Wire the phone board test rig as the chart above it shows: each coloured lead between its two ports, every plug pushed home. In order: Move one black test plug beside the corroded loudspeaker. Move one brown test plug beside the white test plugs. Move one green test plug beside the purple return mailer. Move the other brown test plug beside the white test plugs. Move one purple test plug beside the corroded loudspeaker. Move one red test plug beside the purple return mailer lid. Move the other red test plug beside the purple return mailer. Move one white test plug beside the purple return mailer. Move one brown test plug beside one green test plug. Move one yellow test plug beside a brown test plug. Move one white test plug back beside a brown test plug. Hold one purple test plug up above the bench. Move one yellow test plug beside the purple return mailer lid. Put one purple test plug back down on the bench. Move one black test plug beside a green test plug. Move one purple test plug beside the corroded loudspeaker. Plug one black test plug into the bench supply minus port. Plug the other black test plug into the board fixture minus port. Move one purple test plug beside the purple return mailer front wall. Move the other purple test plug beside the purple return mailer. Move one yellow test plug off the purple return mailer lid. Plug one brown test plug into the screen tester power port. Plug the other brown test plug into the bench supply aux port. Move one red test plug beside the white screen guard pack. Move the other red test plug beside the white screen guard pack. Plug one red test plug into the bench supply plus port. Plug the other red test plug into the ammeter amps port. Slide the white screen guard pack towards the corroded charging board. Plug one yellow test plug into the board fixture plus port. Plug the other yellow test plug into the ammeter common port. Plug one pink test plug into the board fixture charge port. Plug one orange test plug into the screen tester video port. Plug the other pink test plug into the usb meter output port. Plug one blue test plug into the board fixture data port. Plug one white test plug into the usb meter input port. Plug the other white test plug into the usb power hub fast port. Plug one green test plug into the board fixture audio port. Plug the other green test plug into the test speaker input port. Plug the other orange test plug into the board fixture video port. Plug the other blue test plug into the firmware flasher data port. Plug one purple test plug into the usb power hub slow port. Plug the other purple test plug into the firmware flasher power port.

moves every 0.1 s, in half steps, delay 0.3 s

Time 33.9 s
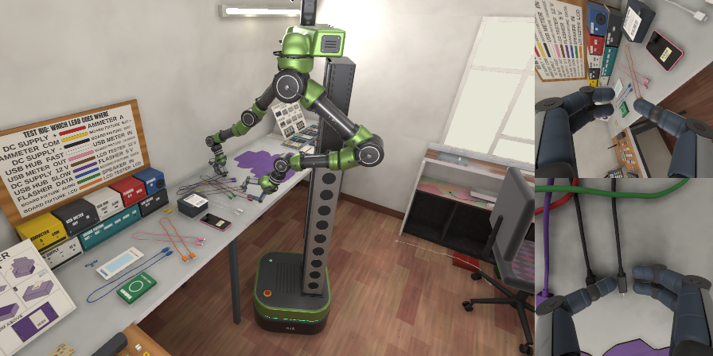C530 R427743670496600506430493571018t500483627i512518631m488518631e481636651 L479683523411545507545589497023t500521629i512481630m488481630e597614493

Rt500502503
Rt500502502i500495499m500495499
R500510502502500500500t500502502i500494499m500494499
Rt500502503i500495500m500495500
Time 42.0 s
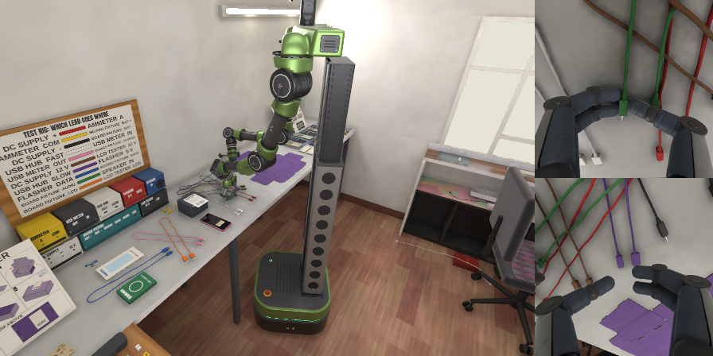C530 R450725648500600500479500598021t500480630i512518631m488518631e525655631 L450743600499600496573503569009t500513627i512488630m488488630e498649540

Lt500494498i500504498m500506497
Lt500495498
hold
Lt500496499i500504498
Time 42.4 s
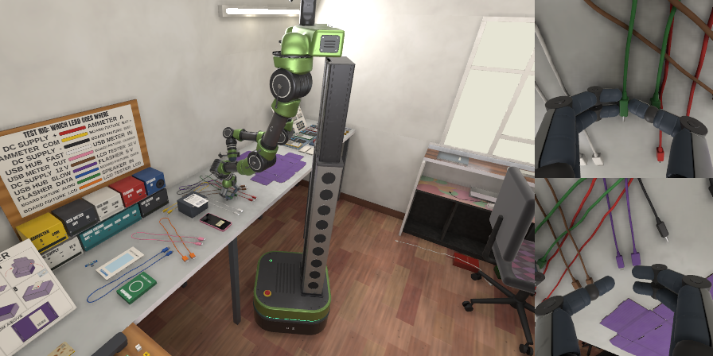C530 R450725648500600500479500598021t500480630i512518631m488518631e525655631 L450744600499600496573504569007t500513627i512489630m488489630e498649540

L503506494500500500500
hold
hold
L503494494498500498500
L502480496
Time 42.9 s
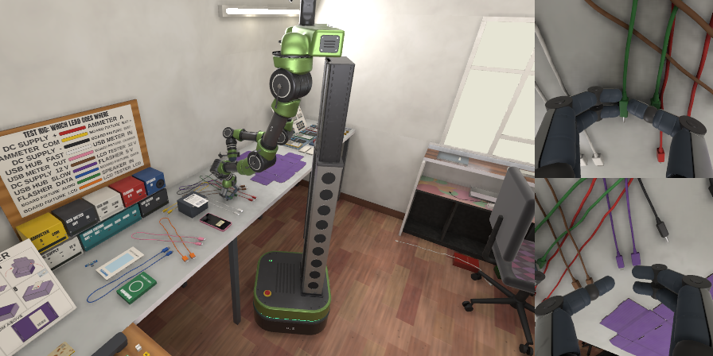C530 R450725648500600500479500598021t500480630i512518631m488518631e525655631 L450744600498600496573504569005t500512626i512489629m488489629e498649540

L494458501499504496500
L481436510501506494500
L458418517501510494500
L437406518501512494500t500498500i500503499m500503499
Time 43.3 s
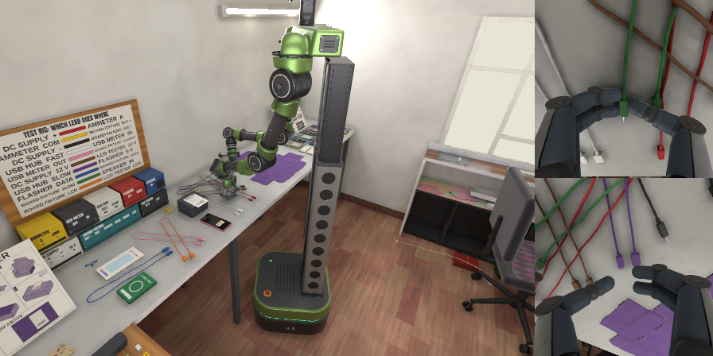C530 R450725648500600500479500598021t500480630i512518631m488518631e525655631 L450742599499600495573504568006t500512627i512489630m488489630e498649540

L418410510499514494500i500504499m500504499
L405420498497514496500
L395432488496516498500t500496498
L387442485496518499500
